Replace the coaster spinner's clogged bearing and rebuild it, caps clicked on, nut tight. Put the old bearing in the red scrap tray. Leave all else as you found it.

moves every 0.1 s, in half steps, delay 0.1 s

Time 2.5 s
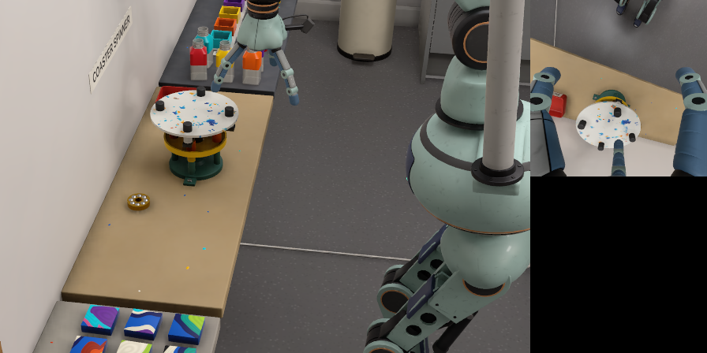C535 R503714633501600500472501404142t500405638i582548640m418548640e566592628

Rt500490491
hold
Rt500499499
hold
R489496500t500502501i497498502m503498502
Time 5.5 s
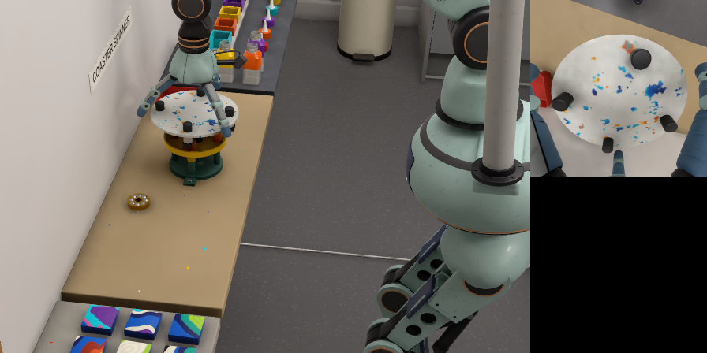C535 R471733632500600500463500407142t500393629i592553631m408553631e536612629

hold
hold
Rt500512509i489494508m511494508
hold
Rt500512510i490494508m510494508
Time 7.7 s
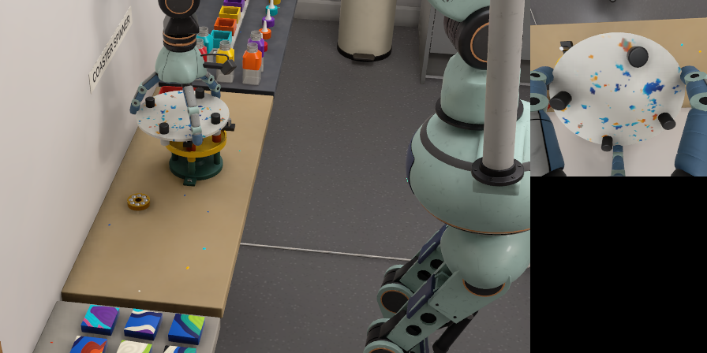C535 R465722608500600500434501425142t500406638i581545640m419545640e538611619

R481532417499534501500t500510505i482492508
R482536419500532500500
R481538420499532499500
R481540420497532500500
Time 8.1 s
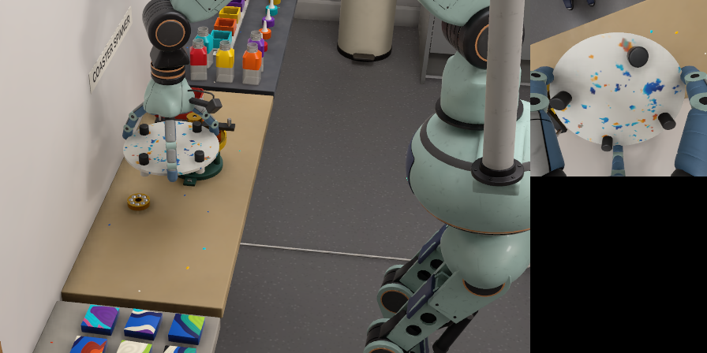C535 R461729590500600501417500444142t500406638i581546640m419545640e532618610

R482546419499532501500
R482548421499532501500
R482554421499532501500
R482560424499530501500
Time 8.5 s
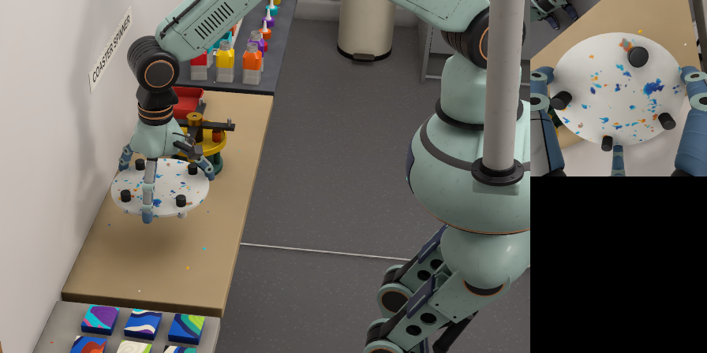C535 R457739573500600500406500466142t500406638i581546640m419545640e526630600

R486564437499526501500
R489566456499518501500
R494556478499510501500m519493508
R498542491
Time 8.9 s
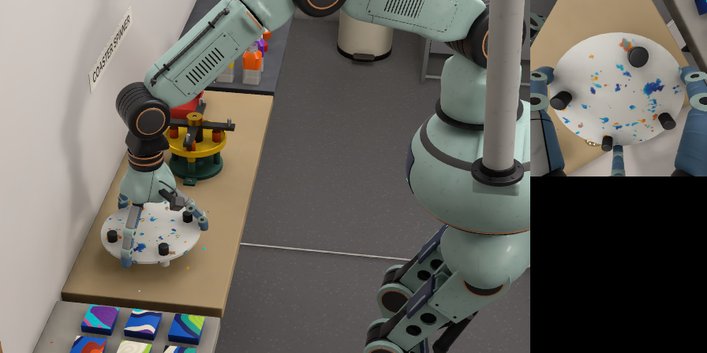C535 R454753559500600500401500484142t500406638i581546640m419545640e522644591

R500526497
R500510500
hold
hold
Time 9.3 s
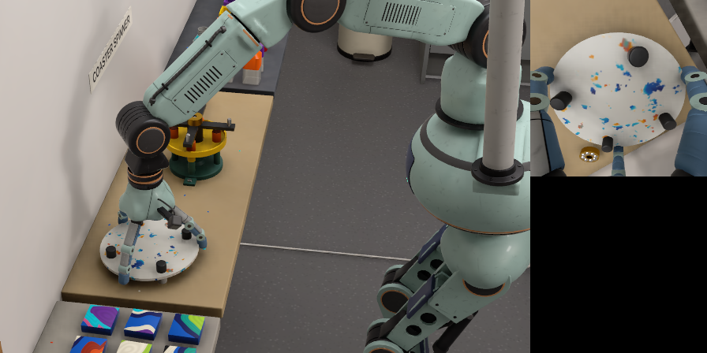C535 R454759558499600500401499486142t500406638i581546640m419546640e521649590

Rt500505502i491496504m509496504
Rt500501500i500500501m500500501
R500500500t500498498i502501498m498501498
Rt500496497i503502497m497502497
Rt500488491i511506491m490506492
R500496500t500489492i511507491m489507492
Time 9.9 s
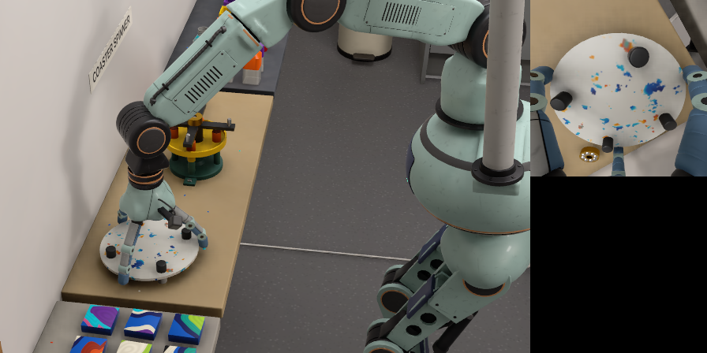C535 R454759558499600500401499486142t500404636i583547638m417548638e521648590

R500476500t500493495i508505494
R501454501i503502498m497502498
R501450501
R501460499i500501500
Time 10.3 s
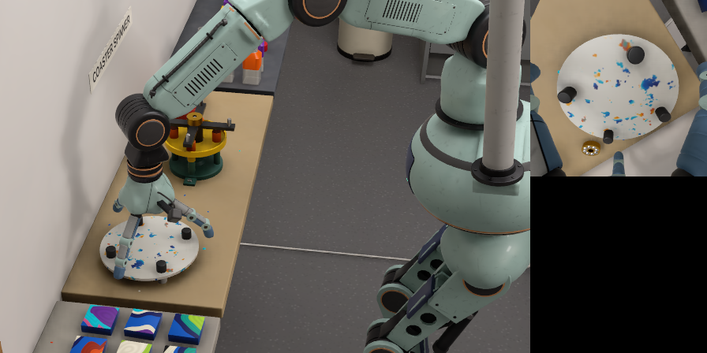C535 R454754558499600500401499486142t500394629i594553630m406554630e522645591

R499476499
hold
hold
hold
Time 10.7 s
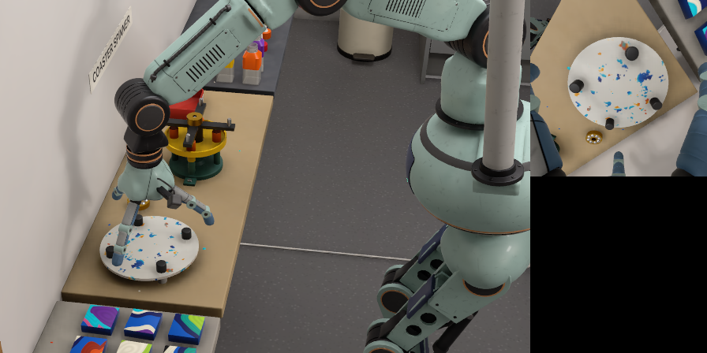C535 R454748558499600500401499486142t500393629i594554630m406554630e523642591

R503490506t500506505i495497503m505497503
R504482513500502500500t500512509i490494507m510494507
R505474523500504500500t500512510i490494507m510494507
R508474533501506499500t500511508i490494507m510494507
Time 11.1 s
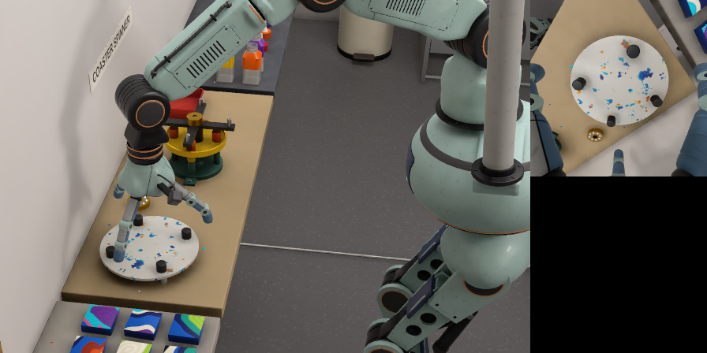C535 R454746559499600500401499487142t500399634i589551634m411551634e523640592

R510474540501506499500t500510507i489493509m511493509
R511476544500508500500t500511507i490494508m510494508
R511476547500508500500t500509505i490494506m510495506
R512478549500508500500t500508503i488494504m512494504
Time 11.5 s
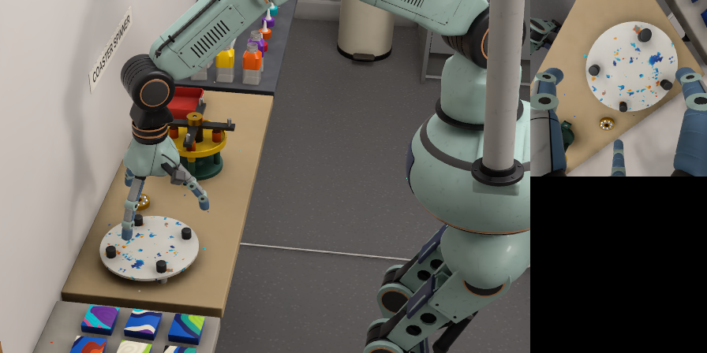C535 R456741568499600500400499491142t500413644i577544643m423544643e525633597

R512480551500508500500t500507501i489494502m511494502
R511480550500508500500t500505500i489494500m511493500
R511480550501508499500t500505500i490494500m509494500
R511482550501508499500t500508500i491494500m509494500
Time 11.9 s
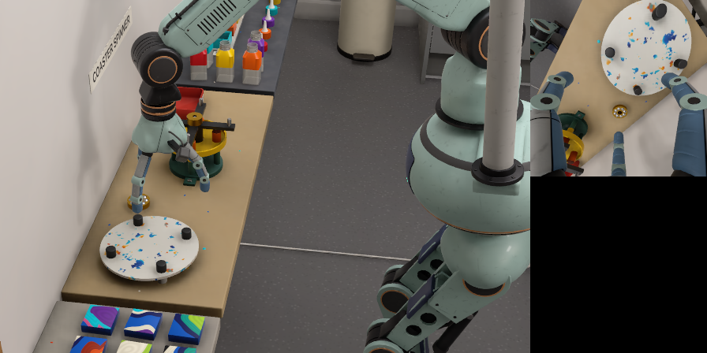C535 R459736578499600500400499497131t500423647i562536647m438536647e528625603

R512484551500510500500t500509500i490494500m510494500
R511484550500510500500t500509500i490494500m510495500
R510484553500508500500t500508500i490495500m510495500
R511486550500508497500t500508500i490494500m510494500
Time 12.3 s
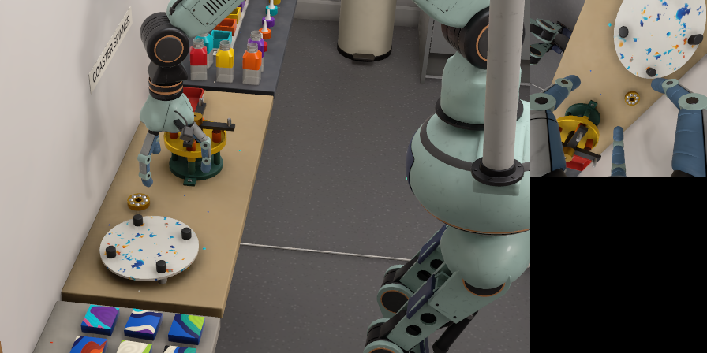C535 R461732589499600500400499504106t500434647i550529647m449529647e531620609

R512484551501508499500t500509500i490494500m510494500
R513486550500508500500t500509500i490494500m510494500
R512486551500508500500t500509500i490494500m510494500
R512488551501510499500t500509500i489494500m511494500
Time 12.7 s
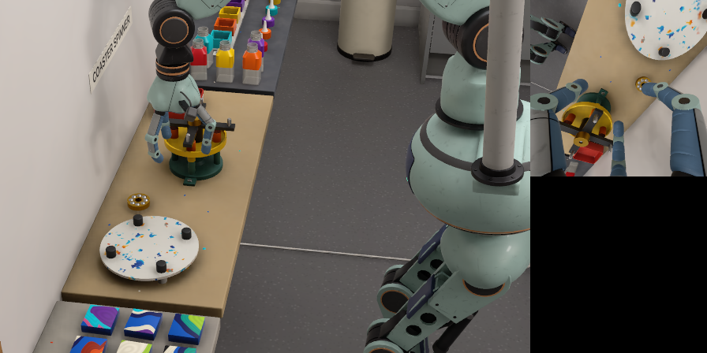C535 R464729600499600500401499510080t500445647i538522647m461522647e534615615

R512490551500510500500t500510500i490494500m511494500
R513492553500508500500t500511500i495497500m505497500
R512490554500508500500t500512500i496498500m504498500
R510494553501510499500t500513500
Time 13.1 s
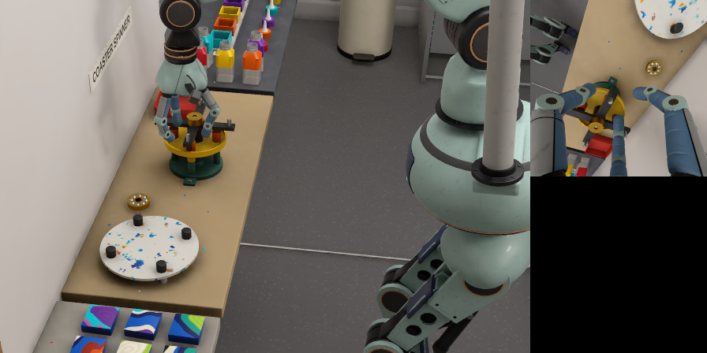C535 R466727612499600500401499517055t500457647i527516647m473516647e537612620

R510496553501510499500t500502499i496498499m504497499
R512498551500508500500t500506498i491495497m509494497
R511502550500508500500t500504499i497498499m503498499
R509508546500508500500t500510498i492496497m508496497
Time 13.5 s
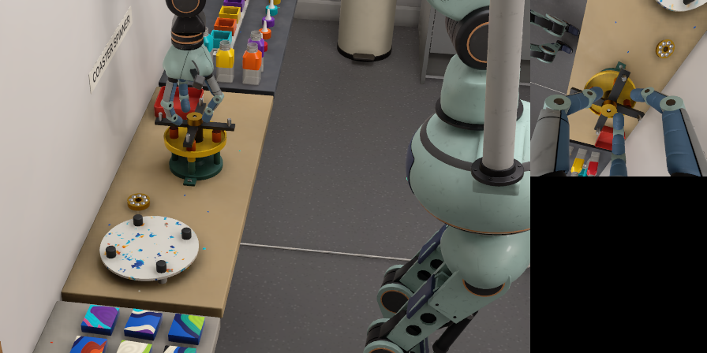C535 R469726623500600500403500523041t500466646i523513646m477513646e539610625

R507514534500506500500t500502501i505503502m495503502
R506518524i505503502m495503502
R504522513501502499500
R500522506
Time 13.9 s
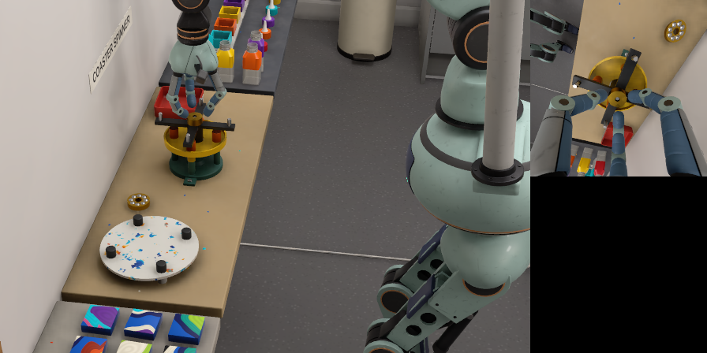C535 R470729631500600499404500528037t500472646i522513646m477513646e538610629

R499518501
R500514500
R500510500
R500504500
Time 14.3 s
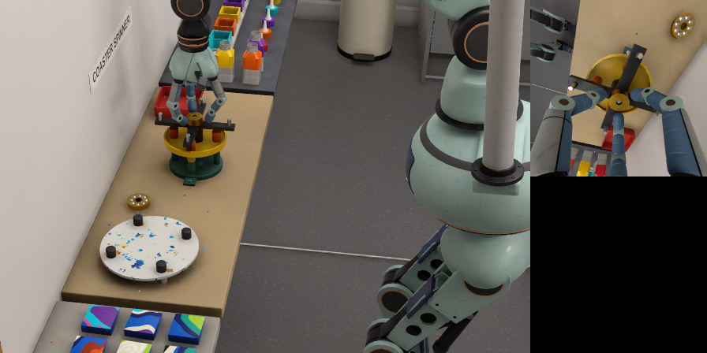C535 R470733632500600500404500528041t500471647i524514647m475514647e537612629

hold
hold
hold
Rt500512500i489494500m511494500
hold
